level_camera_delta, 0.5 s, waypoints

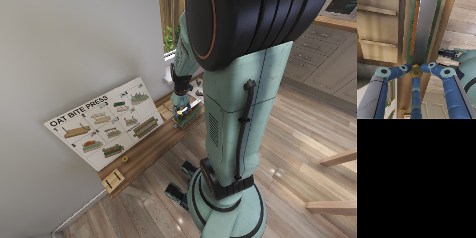R 8 516 426, -1 100 0, 38 0 -92, 23, tips 0 -20 146, 16 9 145, -18 9 146. Base. Camera 628, 0 81 59, 100 0 0

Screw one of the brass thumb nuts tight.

R499499499500419500512t500493500i506504500m494504500 B500500500
